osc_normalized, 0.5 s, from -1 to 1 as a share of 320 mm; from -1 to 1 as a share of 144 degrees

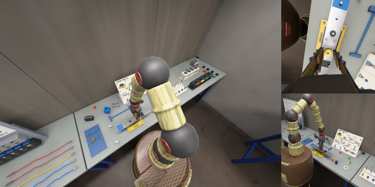R 397 -38 968, 0 0 -100, 96 29 0, 36. Base. Camera 39 149 1822, 52 -35 -78, -55 -84 0

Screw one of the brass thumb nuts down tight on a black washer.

[0.001, -0.001, 0.002, -0.003, -0.002, 0.326, 0.64, 0.000, 0.000, 0.000]
